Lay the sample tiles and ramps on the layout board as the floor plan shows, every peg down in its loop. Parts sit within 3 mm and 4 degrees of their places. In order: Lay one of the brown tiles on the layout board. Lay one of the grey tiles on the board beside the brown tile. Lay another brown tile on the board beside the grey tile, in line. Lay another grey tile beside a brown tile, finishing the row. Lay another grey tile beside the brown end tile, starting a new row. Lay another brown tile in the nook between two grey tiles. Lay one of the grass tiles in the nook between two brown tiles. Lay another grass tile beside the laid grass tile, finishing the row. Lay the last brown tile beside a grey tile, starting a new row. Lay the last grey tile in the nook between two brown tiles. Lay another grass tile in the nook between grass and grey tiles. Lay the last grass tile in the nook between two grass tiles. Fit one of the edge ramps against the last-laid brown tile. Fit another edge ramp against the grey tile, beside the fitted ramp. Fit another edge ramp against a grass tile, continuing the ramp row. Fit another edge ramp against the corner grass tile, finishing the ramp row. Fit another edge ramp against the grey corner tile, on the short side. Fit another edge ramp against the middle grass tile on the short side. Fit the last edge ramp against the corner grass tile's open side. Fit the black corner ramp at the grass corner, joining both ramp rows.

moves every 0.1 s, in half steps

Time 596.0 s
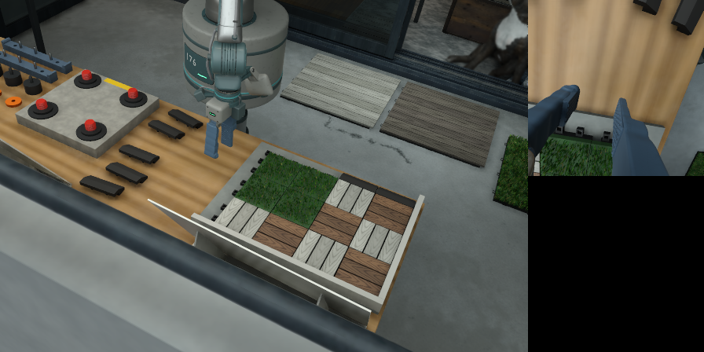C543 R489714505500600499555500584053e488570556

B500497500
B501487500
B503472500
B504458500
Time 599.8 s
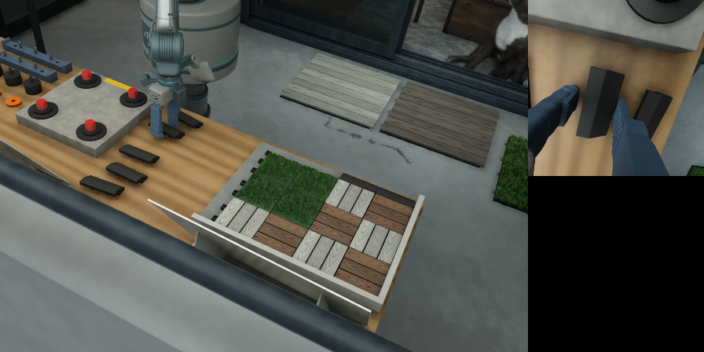C543 R449728538500600500555500583053e448579581

R500498502498500500460
R500498502500500500460
hold
R500498502500500500460
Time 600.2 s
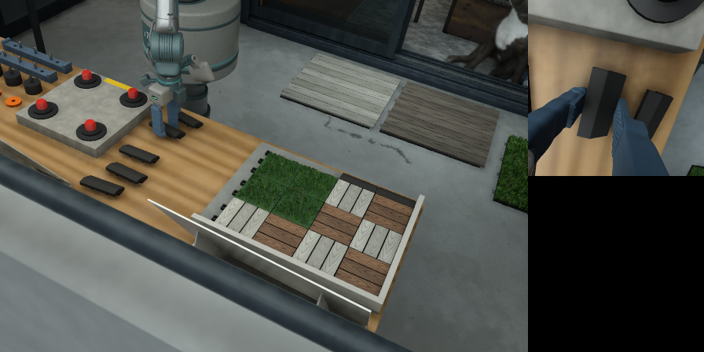C543 R449728538500600500555500583042e448579581

R499498504500500500490
R499498504500500500490
R499498504500500502490
hold
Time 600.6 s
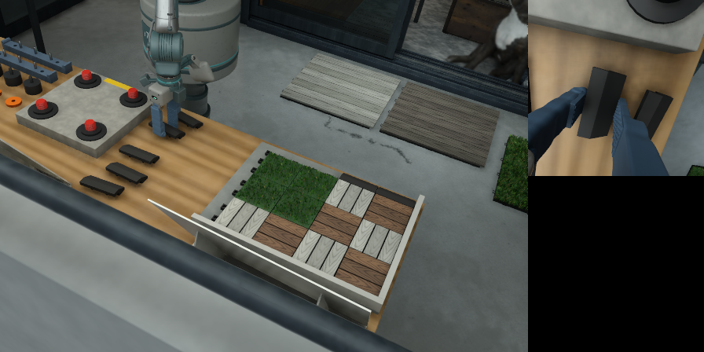C543 R449728538500600500555500583042e448579581

R502498502
hold
hold
hold
R500484502
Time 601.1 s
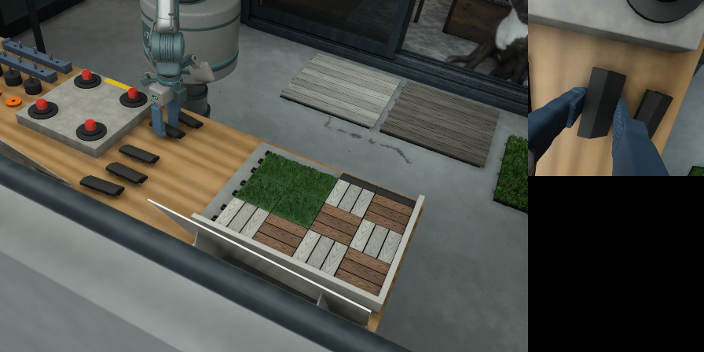C543 R449728538500600500555500583042e449579581

R504468501
R525448497
R551440490498498502500
R581450482495498503500
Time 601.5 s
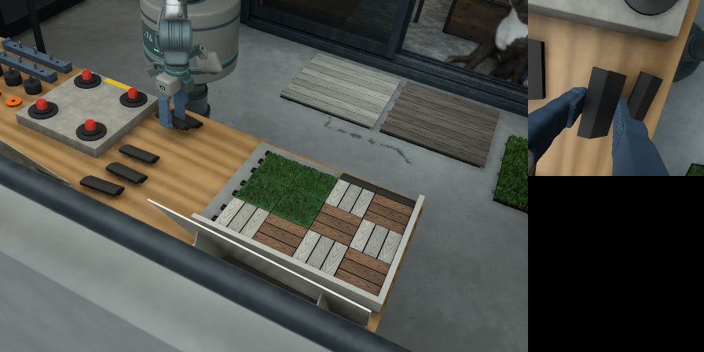C543 R456718536499600499555502584042e452574585

R600468477493498505500
R609484473489498506500
R609492473487496505500
R609496473487496505500
